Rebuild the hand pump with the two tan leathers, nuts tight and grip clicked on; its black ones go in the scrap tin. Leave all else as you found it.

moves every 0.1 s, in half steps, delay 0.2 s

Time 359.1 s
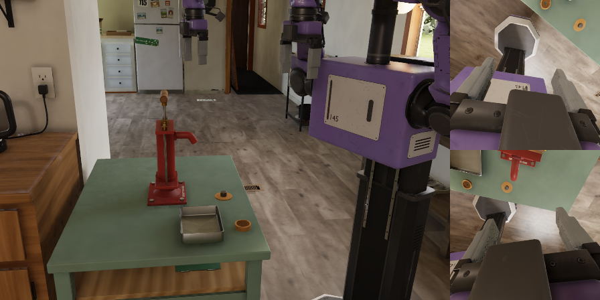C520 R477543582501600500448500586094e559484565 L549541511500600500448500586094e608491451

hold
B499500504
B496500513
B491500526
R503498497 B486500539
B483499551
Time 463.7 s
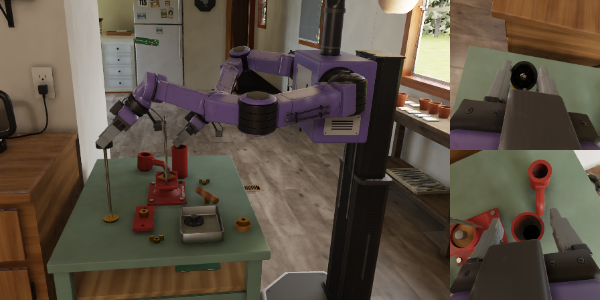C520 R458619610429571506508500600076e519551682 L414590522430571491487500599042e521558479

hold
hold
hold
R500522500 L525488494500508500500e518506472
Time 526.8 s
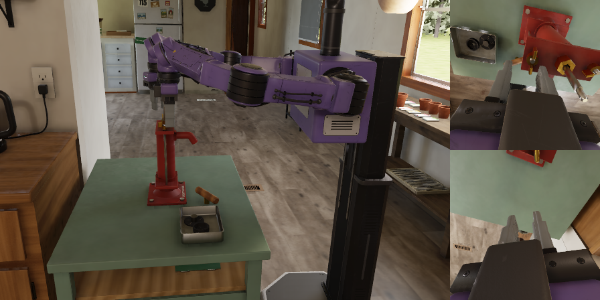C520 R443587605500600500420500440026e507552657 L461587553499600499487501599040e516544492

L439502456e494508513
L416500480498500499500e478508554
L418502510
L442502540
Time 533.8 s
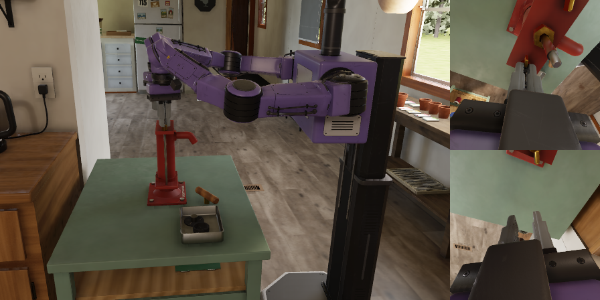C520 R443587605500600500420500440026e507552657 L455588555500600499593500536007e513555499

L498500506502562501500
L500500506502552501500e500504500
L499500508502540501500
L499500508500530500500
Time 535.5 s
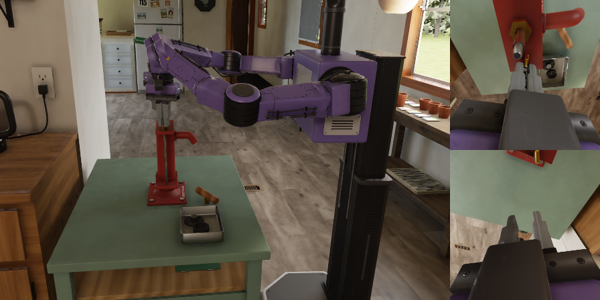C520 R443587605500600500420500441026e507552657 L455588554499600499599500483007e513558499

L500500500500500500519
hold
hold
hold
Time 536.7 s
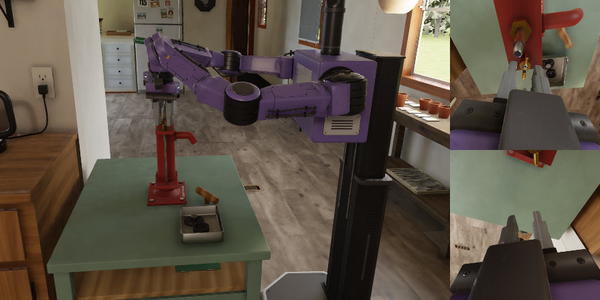C520 R444587604500600500420500441026e506551656 L455586554500600499599500484026e513556499

R532476405e491484444 L596504492500468500520
R531488414 L607546490500462500500
R528498429 L605578489501458498500
R521504452e499498478 L591604489501456498500e529546434
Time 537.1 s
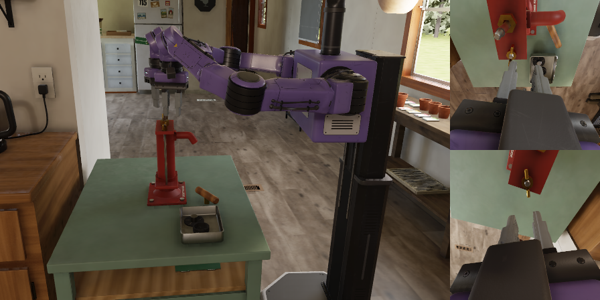C520 R447582592500600500420500440026e505547649 L464580554499600499600501494027e515549492

Re498500487 L573620489501456498500e526560448
R506502489 L559632488501456498500e527572457
L548636489501458498500e527572465
L539638490503458499500e526570473
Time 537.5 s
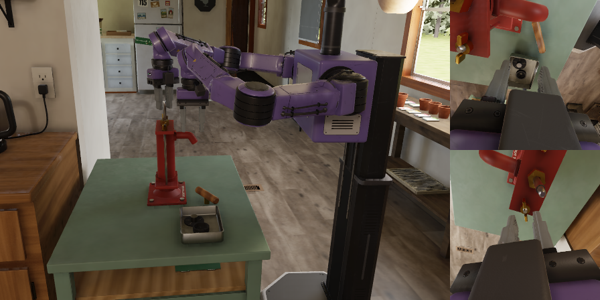C520 R451581582500600500420500441026e505546644 L478594552499600499598501518046e520555481

L532640492500458500500e526572479
L526638498500458500500e522568491
L520638503500460500500e518568502
L515624507500464500500e515560507
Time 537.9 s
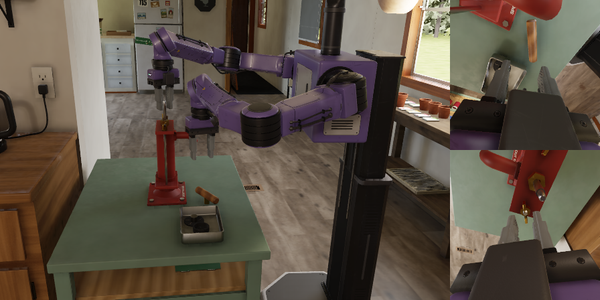C520 R452582582500600500420500440026e505546644 L485616551500600499591501540046e524566477

L509602510501472503500e511550510
L506568508501480503500
L503538505
hold
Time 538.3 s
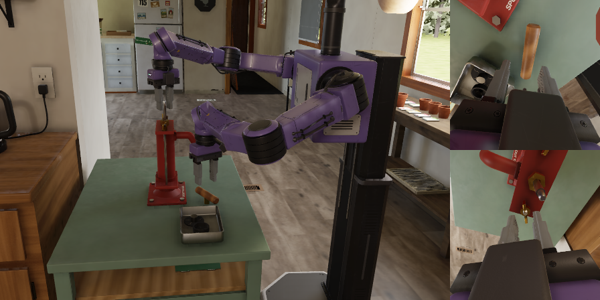C520 R451582582500600500420500440026e505547644 L488636551500600499581501558046e526576478

hold
hold
hold
R500500500500508500500
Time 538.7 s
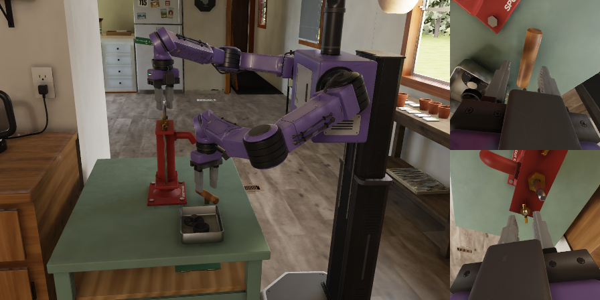C520 R451582582500600500420500440026e505546644 L488641552499600499578501562046e527578478

R500502500500516500500
R500512500
R500526500
R500536500500504500500
R499538502
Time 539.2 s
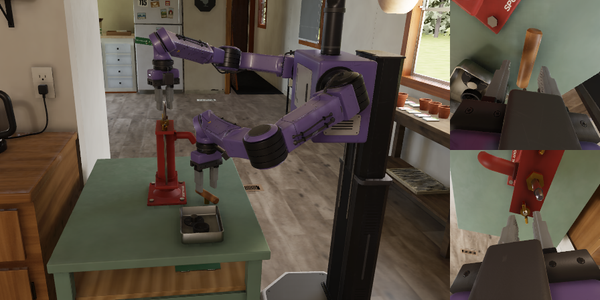C520 R451582582500600500416500445026e505546644 L488641552499600499578501562046e527578478

R499528502
R500516500
R500506500
hold
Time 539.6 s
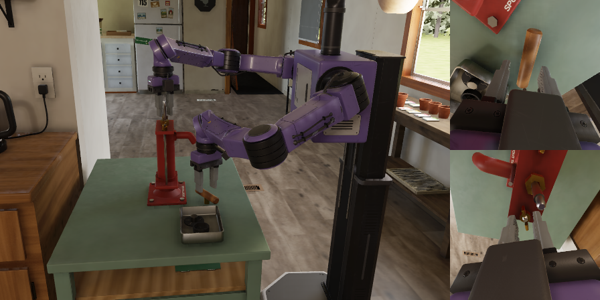C520 R451588582500600500415500447026e505549645 L488641552499600499578501562046e527578478

hold
R500500500500500500474
hold
hold
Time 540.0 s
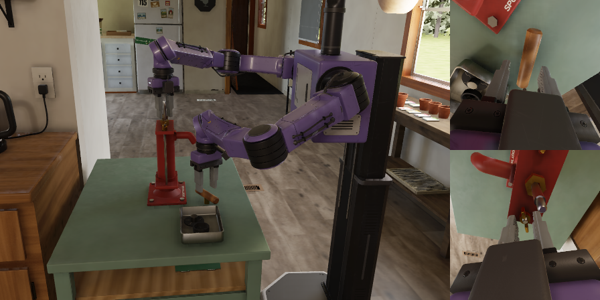C520 R451588582500600500415500447026e505549645 L488641552499600499578501562046e527578478

hold
R500500500500504500500
R500500500500520500500e500504500
R500500500500538500500
R500500500500554500500
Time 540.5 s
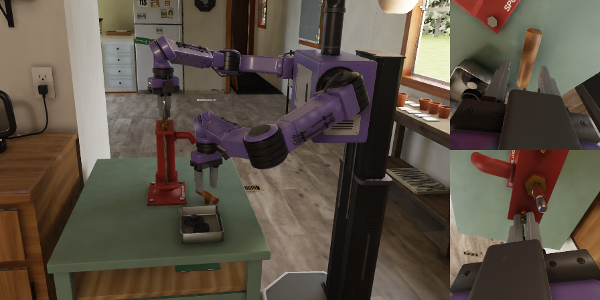C520 R451588582500600500415500447007e505549645 L488641552499600499578501562046e527578478

R500500500500560500500
R500500500500564500500
R500500500500562500500e501486503
R500500500500552500500
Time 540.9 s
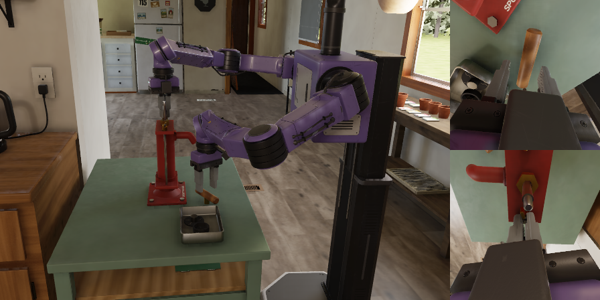C520 R451588582500600500405500468008e505548645 L488641552499600499578501562046e527578478

R500500500500540500500
R500500500500530500500
R500500500500526500500
R500500500500524500500
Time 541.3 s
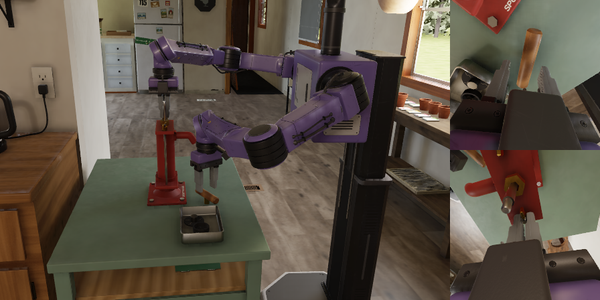C520 R451588582500600500400500496008e505546646 L488641552499600499578501562046e527578478

R500500500500524500500
R500500500500524500500
R500500500500524500500
R500500500500524500500
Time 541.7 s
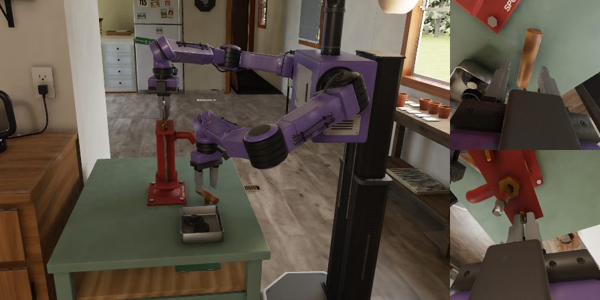C520 R451588582500600500400500509007e505545646 L488641552499600499578501562046e527578478

R500500500500524500500e500500500
R500500500500494500500
hold
hold
